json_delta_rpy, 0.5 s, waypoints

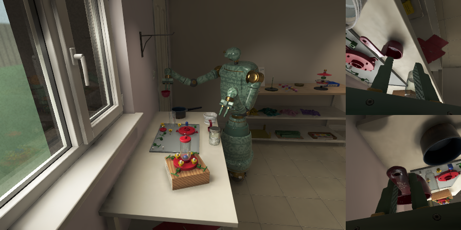R 660 -354 1029, 36 47 -81, -80 60 0, 20. L 468 276 921, 55 10 -83, -32 94 -10, 34. Base. Camera 1509 1415 1525, -42 -83 -37, -88 47 -4

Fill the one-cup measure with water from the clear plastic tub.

{"right": {"position": {"x": 0.2, "y": 0.5, "z": 0.3}, "grip": 0.00}, "left": {"position": {"x": 0.1, "y": 0.3, "z": -0.1}}, "base": {"forward": -17.0, "left": -72.2, "turn_left": -1.7}}
